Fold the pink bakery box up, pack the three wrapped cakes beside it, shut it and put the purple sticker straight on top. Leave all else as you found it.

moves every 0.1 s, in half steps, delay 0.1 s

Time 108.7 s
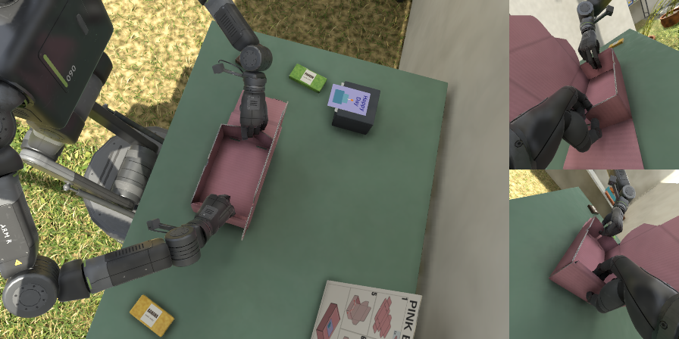C571 R488777312525596508535483592014t514533623i523562625m505562624r490544557l478542551e398720262 L505780371492596472499528596000t518464607i519450607m506455563r490457556l478458551e468725470

R495500493523496491500
R497500492525496492500
R497500494522496495500
R500502498506500499500
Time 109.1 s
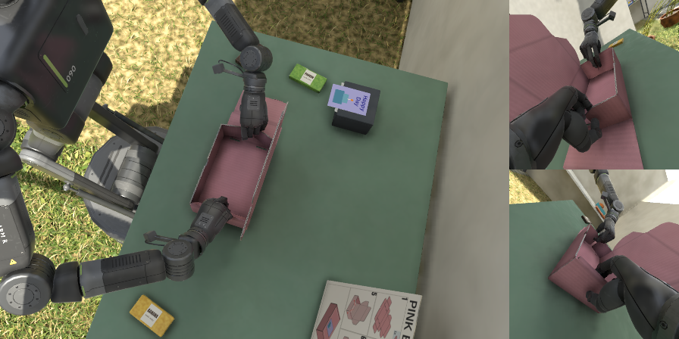C571 R488777311532592522530468590013t515534623i523562625m506562624r490544557l478542551e395722264 L505780371492596472499528596000t518464607i519450607m506455563r490457556l478458551e468725470

R500502502490504503500
R503504504481506507500
R503504504479506509500
R501506506473508512500t504526488i498486495m499486493
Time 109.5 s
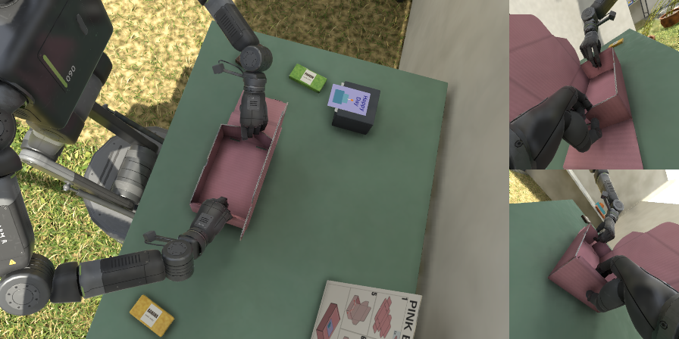C571 R488777311531593518532472591012t516535623i523561624m506562624r490543556l478542551e395721263 L505780371492596472499528596000t518464607i519450607m506455563r490457556l478458551e468725470

R503510510469508512500e529478490 Li503512490
R503512510465508513500t504528487i498485495m500484492e534486495
R503514508465510513500i498487496m500486494
R505516507467510513500
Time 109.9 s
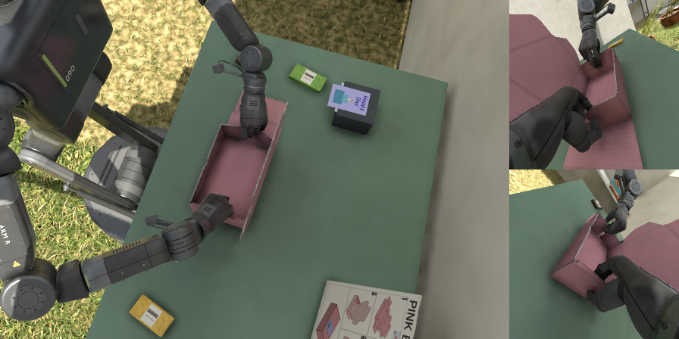C571 R487778311524597495538495592007t515536623i523557623m506558622r490543555l478542551e400717261 L504780371492596472499528596000t518464607i519449607m506455563r490457556l478458551e468725469

R505516507471508510500t505529486i499491497m499490495
R505516505479506507500
R504516501488504504500t505530486i499492496m500492497
R502516502
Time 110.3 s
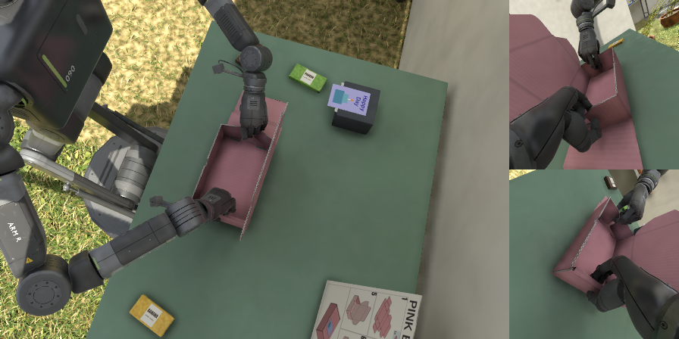C571 R488778312517595475543516589004t515535623i523553623m506555621r490543556l478542551e406718263 L504780371492596472499528596000t518464607i519449607m506455563r490457556l478458551e468726469

hold
hold
R502512498513498506500
R503508495526496511500t504529487i498494498m500494497
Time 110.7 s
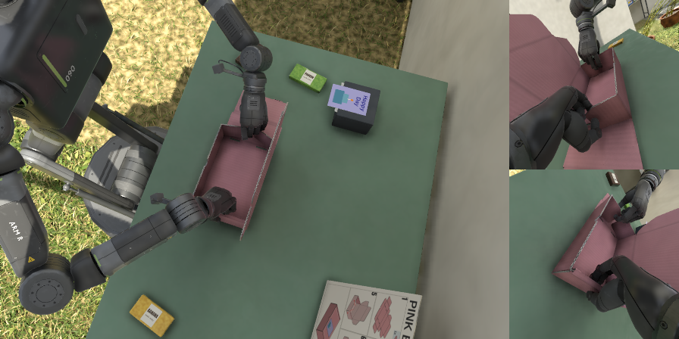C571 R488778312516595473544518588004t515535623i523553622m506555621r490543556l478542551e407718263 L504780371492596472499528596000t518464607i519449607m506455563r490457556l478458551e468726469

R503508495528496510500
R504508497523498509500t504527488
R504508497521498509500
R506510497521498509500i499492497m499494498
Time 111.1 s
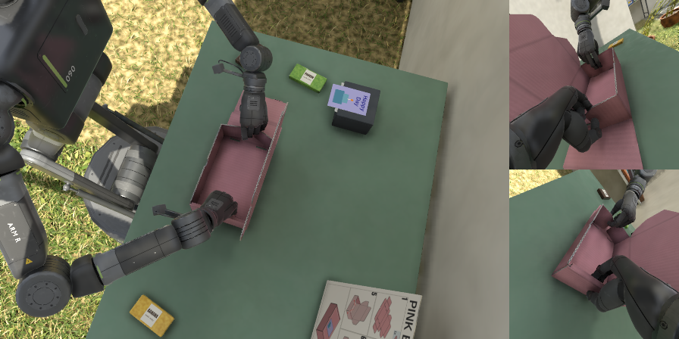C571 R488778312511599490540505591004t514535623i522554623m506555621r490544555l478542551e406717262 L504780371492596472498528596000t518464607i519449607m506455563r490457556l478458551e468726470

R505514495520500513500i499493497
R505518495514502516500
R505520495510504513500
R503522495507504509500
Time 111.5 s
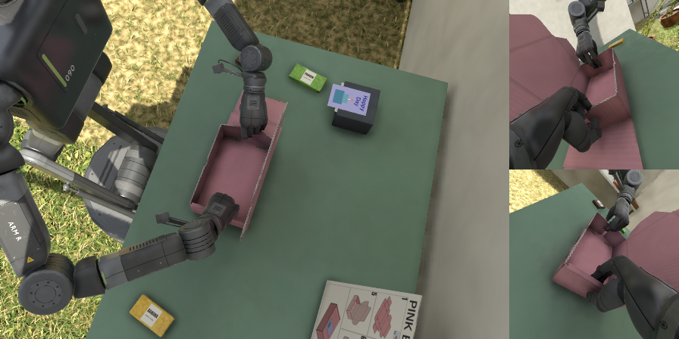C571 R488777312505600500538498592005t514533624i522552622m506553622r490544555l478542551e408718263 L504780372492596472498528596000t518464607i519449607m506455563r490457556l478458551e468726469

hold
hold
R503526494
R503532494 Lt503490495i503512491
R503536494
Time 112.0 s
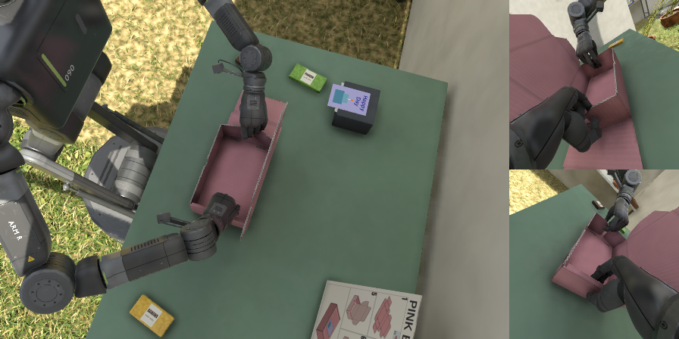C571 R488778312505600501538497592005t514532624i522551622m505553622r490544555l478542551e408718263 L504780372492596472498528596000t518464607i519449607m506455563r490457556l478458551e468726469

R503538494
hold
Ri500496498
R501538492
hold
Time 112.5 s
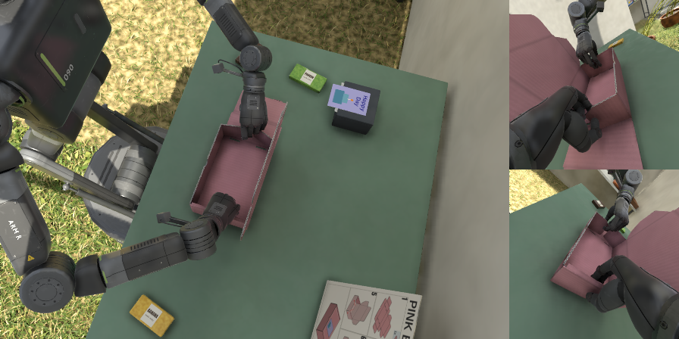C571 R488778312505600500538498592005t514532624i522551622m505552621r490543554l478542551e409718263 L504780372492596472498528596000t518464606i519449607m506455563r490457556l478458551e468726469

Rt504529489i499498499m500498499
R501542494t504525490i499499499m500499499
Rt504523492i499500500m500501500
R501544492t503522492i500501500
R501542492t503521493m500501500
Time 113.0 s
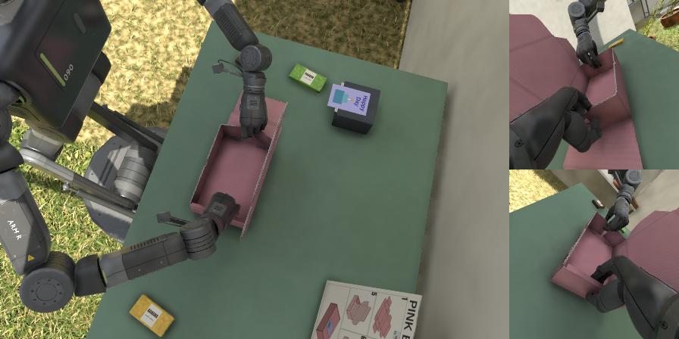C571 R488778312506600500539498592006t514531624i522552622m506553621r490543554l478542551e409718263 L504780372492596472498528596000t518464606i519449607m506455563r490457556l478458551e468726469

R501542492i500501500m500501500
Rt503520494
Ri500500501
Rt502516495r500500502
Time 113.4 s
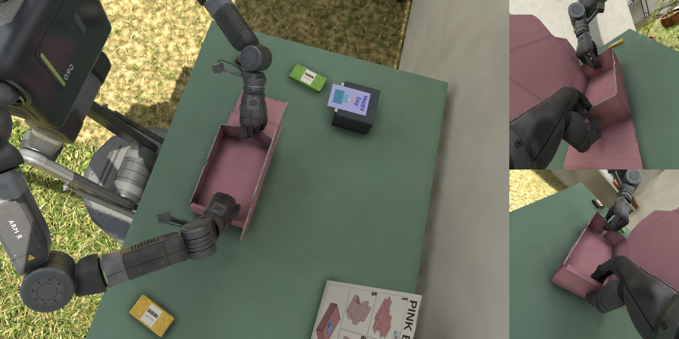C571 R488778312505600500539497592009t514530624i522553623m506555622r490543553l478542551e409718264 L504780372492596472498528596000t518464606i519449607m506455563r490457556l478458551e468726469

R501536492t501507499r500500501 Lt503489495i503511492
R499530492t500500499i500500499
R499520492t500500499i500502499m500502500 L498504498
R499508490t500500499m500503500r499500501 L498502498
R499494490t501500500i500504501
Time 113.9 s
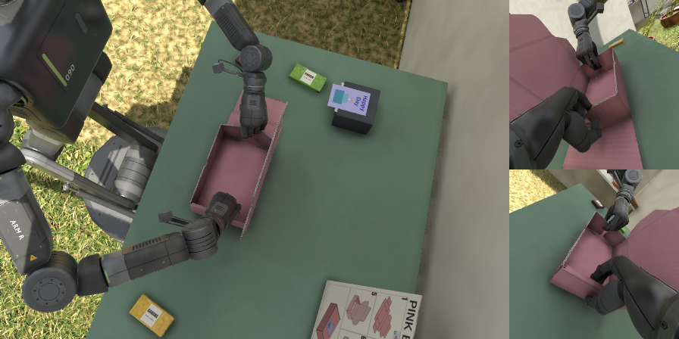C571 R489778313504600501539497592014t514526624i522554622m506555621r491543552l478542551e409718264 L504780372491596472498528596000t518464606i519449607m506455563r490457556l478458551e468726469

R499478492t501497500i500506501m500506501r500500503l500500501 L498500498
R499454496t501492500i501516502m500514502r500498507l501498503
R500434498i501520502m501518503l500499502
R498428500i501518501m501516502r500498508l501498505
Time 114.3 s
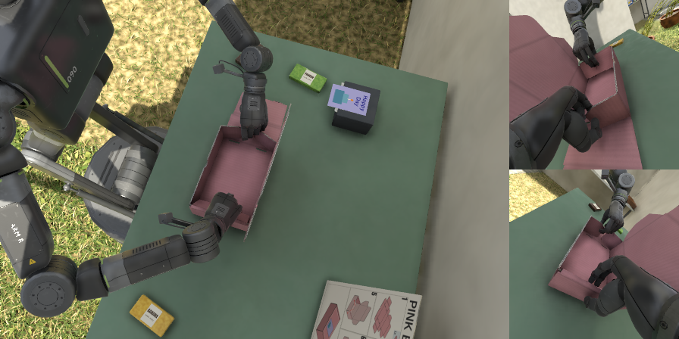C571 R489772311501600503540497592031t514521624i523567624m506567624r490541557l478541553e409717262 L504780371491596472498528596000t518464606i519449607m506455563r490457556l478458551e468725470

R498428502t500499500i501505500l500499503e506470483
R498452502i500498500m500500501r500500503l500500503
R500482502t501502500m500496500r500500502l500500502
R500498500r500500502
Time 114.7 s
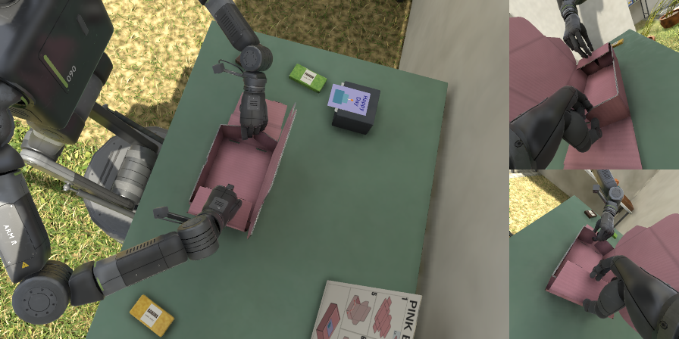C571 R488760312501600503540496592044t515518624i524576625m507578625r490540563l478540557e409711259 L504780371491596472498528596000t518464607i519450607m506455563r490457556l478458551e468725470

Rr500500502
Rm500499500r500500502l501500501
hold
Rl500500501
R498500500
hold
R498498500
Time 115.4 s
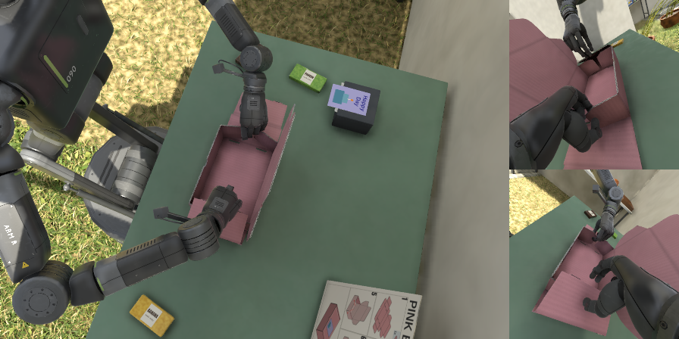C571 R488760311501600504540496592040t515519624i523575625m506574625r490540566l478539559e409711259 L504780371491596472498528596000t518464606i519450607m506455563r490457556l478458551e468725470

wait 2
R496486488510500497500t500494500i500505500m500506500 L495506497
R492476475519500493500t500489500i500511500m500511500 L495508491
R489486463529500490500 L494510489
R488504459535500489500 L494512489
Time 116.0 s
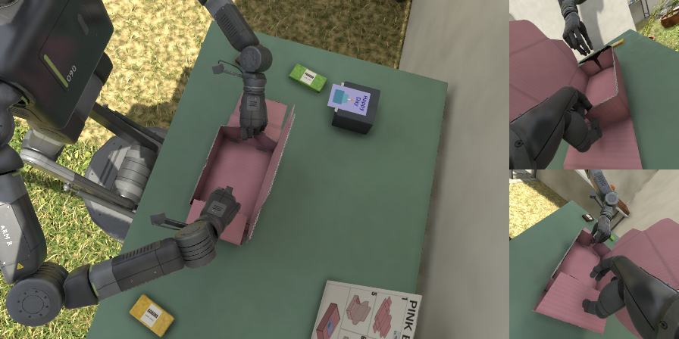C571 R488757309504599510540489591051t515515624i523580625m507580625r490540566l478539559e406710258 L504780371492595472498528596000t518464606i519450607m506455563r490457555l478458551e468726469

R488514457537500489500 L495512491
R490516455537500489500
R490516455537500489500
R490516461533500489500
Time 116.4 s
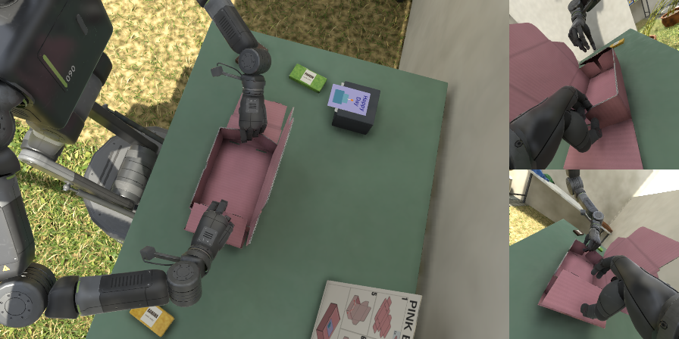C571 R485759301512593536538463585062t515509624i523586625m507585625r490540566l478539559e398714258 L504780369492596471498529596000t518464606i519449607m506455563r490457555l478458550e468726468

R495510477521500491500
hold
Li502510493
hold
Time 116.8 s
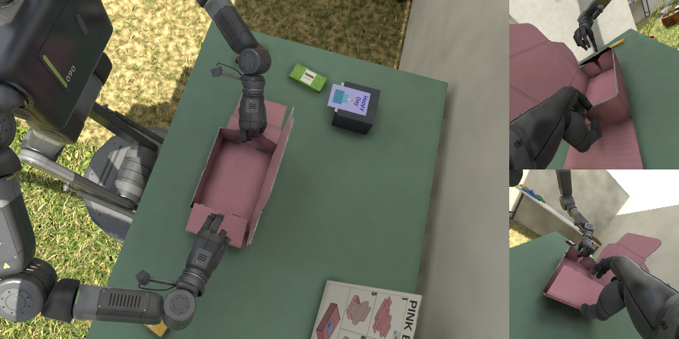C571 R484761296518585550535447577062t515509624i523586625m507585625r490540566l478539559e396718260 L504780369493595471498529596000t518464606i519449607m506455563r490457555l478458550e468726468

R500500500
hold
R504506497502498502500t500507500i500494500m500494500 L498512500503502508500t503484491i503515489r500500501
R509520493508496499500t500513500i500488500m500489500 L498512500502504512500t503482489i503516487
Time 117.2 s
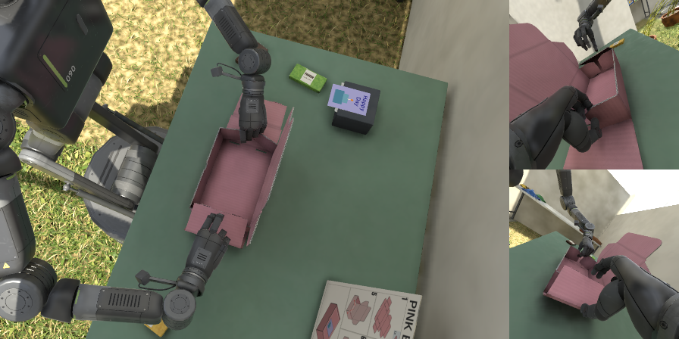C571 R484761296517585550535447577062t515509624i523585625m507585625r490540566l478539559e396718260 L504780369492595471498529596000t518464606i520449608m506455563r490457555l478458550e468726468

R509540495510498499500t500513500i500488500m500488500 L500514498500504516500t504481489i504517487
R508562501t500511500i500488500m500489500 L500514498501506520500
R506564513502500500500t500506499i500497500m500497499r500500499 L498514498503506518500t503481488
R508550527502498500500t500496500m500499500r499500500
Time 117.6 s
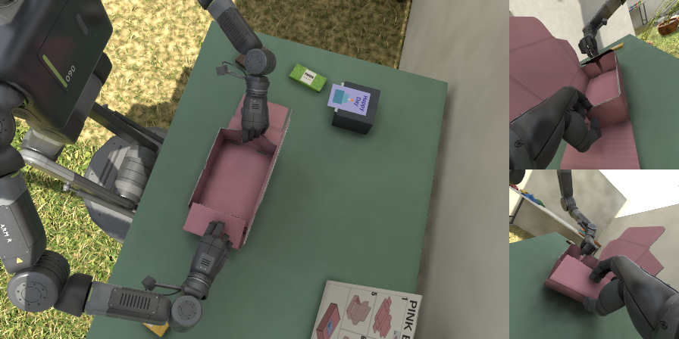C571 R485770296517582555533443575034t515523624i523571625m507572625r490540566l478539559e401722265 L504780369484594471498529596000t517463606i519449608m506455563r490457556l478458550e469726466

R506538529500500502500t500499500i500499500m499499501e512512514
R504528526501500504500t501511498i499490499m499490499r500500498l501500499 L498516498
R506520527495500505500t500507499i500493499m499493500r500500497l501500498
R507512535485498508500i500495500
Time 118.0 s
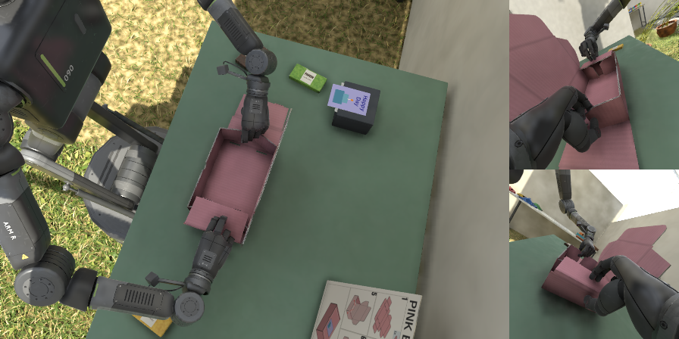C571 R487771300520578559532438572032t516526623i523572625m507574624r490540565l479539559e403725267 L504780369483594471498529596000t517463606i519449608m506455563r490457556l478458550e470726465

R509510537477498511500r500501498
R509510535473500512500m500497501l500500499
R506512529473500510500
R504514528475500510500
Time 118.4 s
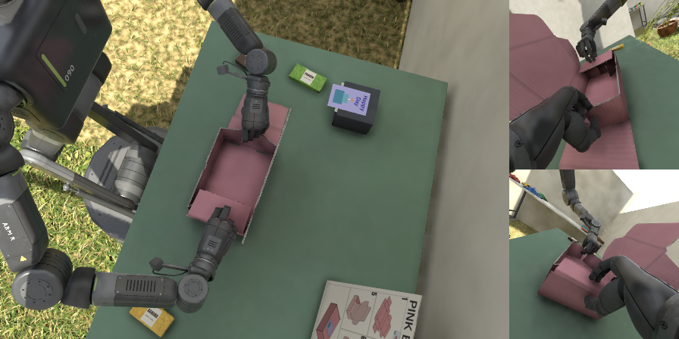C571 R489769305516586548534450579034t515524624i524572625m507575624r490541563l479540557e403723266 L504780369484594471498529596000t517463606i519449608m506455563r490457555l478458550e470726466

R504516526479498511500
R503518522481498509500
R501520518480500505500
R495524511476500499500
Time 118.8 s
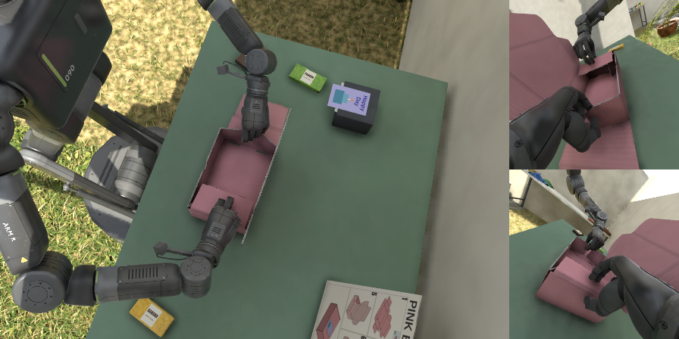C571 R490769309513592537536461585036t515522624i523572625m507574624r490541563l479539557e404720264 L504780369484594471498529596000t517463606i519449608m506455563r490457555l478458550e470726466

R493528509473500496500
R493534509473500494500
R491544509469502494500
R491556509463502495500
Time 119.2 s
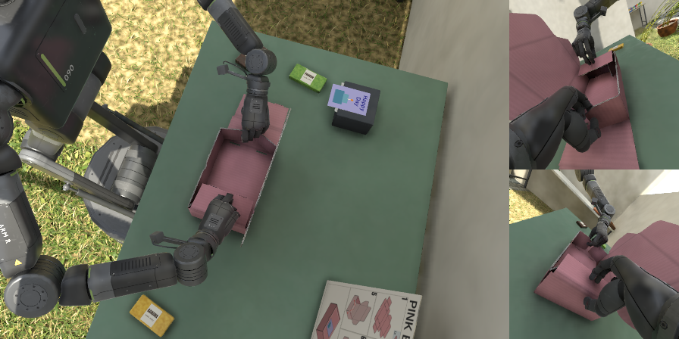C571 R490768310519596523535472589035t515521624i523571624m506572625r490541563l479539557e402718262 L504780369484594471498529596000t517463606i519449608m506455563r490457555l478458550e470726466

R493566507465502497500t501508499i500496501m500498500
R506502497502500502500t501511498m500498499 L506502497500500500500
R505502493507500505500 L506502497
R508506501500500500500t501513498i500494500m500497499r500500499l500500499
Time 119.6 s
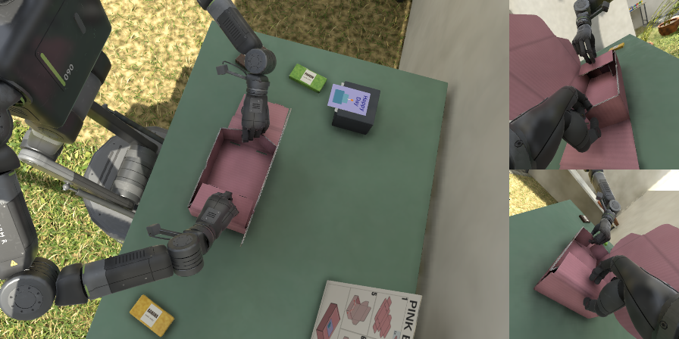C571 R490767310522596518535475590032t515523624i523570625m506570624r490541563l479539557e401716260 L505780369486595471498529596000t517463606i519449608m506455563r490457556l478458550e470726466

Rt501513498i500493499m500497500
Rm500497500r500500498
Rt501515496i499491498m500497499l501501499
Rt501517496i499490498m500496499
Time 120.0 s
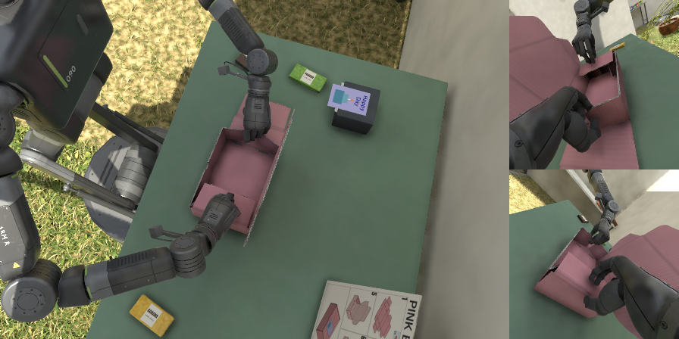C571 R491767310523596516535476590030t516523624i524570625m506566624r490541561l478540556e401716260 L505780369485595471498529596000t517463606i519449608m506455563r490457556l478458551e470726466

R495508505504500501500t501516496i499491498m500498499
R491508505519500503500t500507498i500496499m500504501r500500502l500499501 L496508501
R489508506531500504500t500497500i500503500m500510502r500501503l501499503 L496512499
R493508505535498503500t501493500i501507500m500512502r500500504l500499504 L496514499
